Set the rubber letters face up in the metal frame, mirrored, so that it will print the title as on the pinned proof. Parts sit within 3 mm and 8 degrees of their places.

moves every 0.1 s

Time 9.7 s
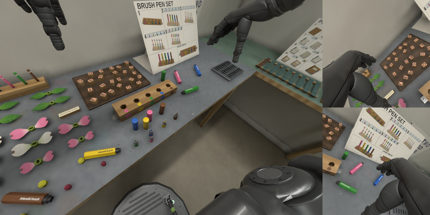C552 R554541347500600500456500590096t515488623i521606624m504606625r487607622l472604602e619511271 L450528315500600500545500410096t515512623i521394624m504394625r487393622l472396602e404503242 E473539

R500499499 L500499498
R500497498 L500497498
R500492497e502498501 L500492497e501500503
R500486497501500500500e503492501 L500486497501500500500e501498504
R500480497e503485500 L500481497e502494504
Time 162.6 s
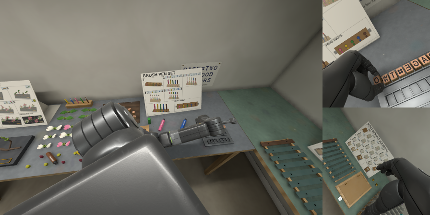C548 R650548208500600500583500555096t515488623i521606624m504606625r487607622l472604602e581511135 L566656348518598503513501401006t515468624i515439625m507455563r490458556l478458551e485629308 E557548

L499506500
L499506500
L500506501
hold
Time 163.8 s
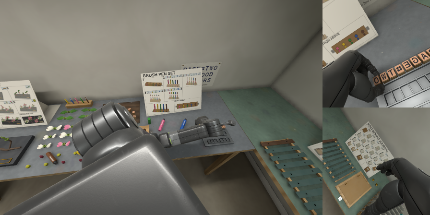C548 R650548208500600500583500555096t515488623i521606624m504606625r487607622l472604602e581511135 L566659348518598503512501401010t515471624i515436625m507455563r490459556l478458551e484629307 E557548

L499498501t500504500i500495500m500500502r500501504l500501501
L500496500m500501507r500501503l501502505
L500488500t500502500m499501509r500501507l500501504
L499477501500501500500m499501507l500501503
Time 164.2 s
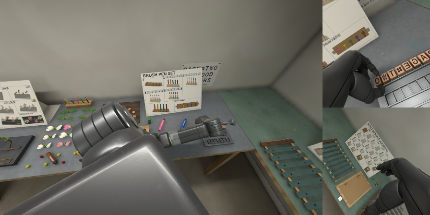C548 R650548208500600500583500555096t515488623i521606624m504606625r487607622l472604602e581511135 L566656347518598503511501401015t515474624i515432625m506457570r490460562l478460555e484629307 E557548

L496460503500505501500m500500505r500501503l500500502
L491446505500509501500m500500502r500500502e500492521
L480440508499512502500m500500502r500500502l501500502e492490527
L466444512499513502500e482489529
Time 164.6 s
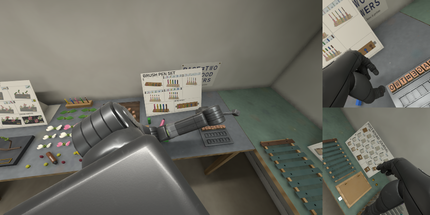C548 R650548208500600500583500555096t515488623i521606624m504606625r487607622l472604602e580511135 L561636349516599501499501400015t515474624i515432625m506457574r490460565l479460557e484626314 E557548

L453457517499513502500l500500502e466491526
L442471520500514502500
L436486522500514503500
L433494523500514503500
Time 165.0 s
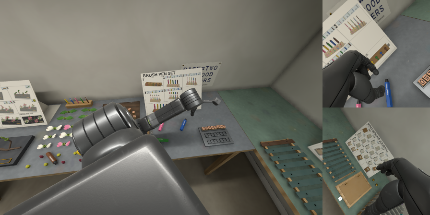C548 R650548208500600500583500555096t515488623i521606624m504606625r487607622l472604602e581511134 L539626356514599498481501402015t515474624i515432625m506457574r490460565l478460559e466623322 E557548

L433499523500513502500l501501501
L432499523500513502500
L433500522501513502500
L433499523501514502500
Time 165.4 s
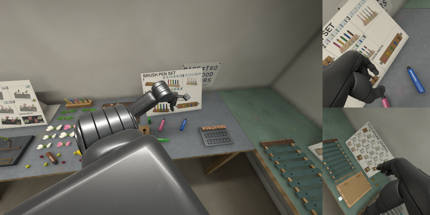C548 R650547208500600500583500555096t515488623i521606624m504606625r487607622l472604602e581511134 L513626365510599497464501407015t515474624i515432625m506457574r490460566l479461560e437616319 E557548

L434500523501513502500
L433499524501513502500
L434500523501513502500
L433500524501513502500
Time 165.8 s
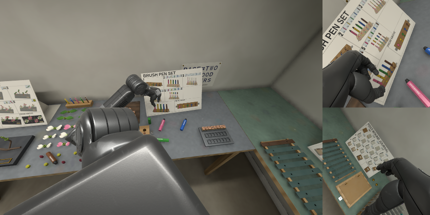C548 R650547208500600500583500555096t515488623i521606624m504606625r487607622l472604602e581511134 L491626372508600496449501414015t515474624i515432625m506457574r490460566l479461560e418608308 E557548

L434500523501513502500
L434500523501514502500
L435500523501514502500
L435500523502514502500
